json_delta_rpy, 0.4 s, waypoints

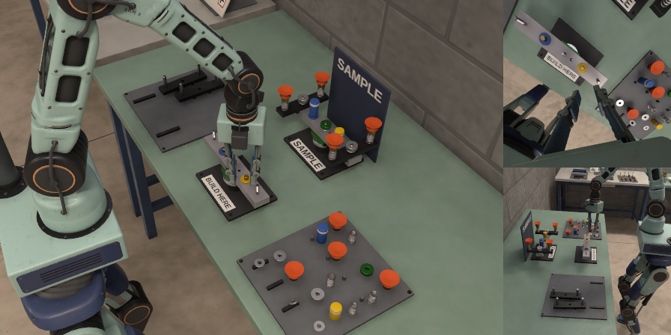R 394 -23 1002, 0 1 -100, 85 -53 0, 33. Base. Camera 32 -833 1935, 30 63 -72, 90 -43 0

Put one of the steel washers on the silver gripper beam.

{"arm": {"position": {"x": -23.3, "y": -106.1, "z": -14.2}, "rotation": {"roll": -0.4, "pitch": 0.3, "yaw": -39.7}}, "base": {"forward": -0.3, "left": -0.2, "turn_left": 0.0}}
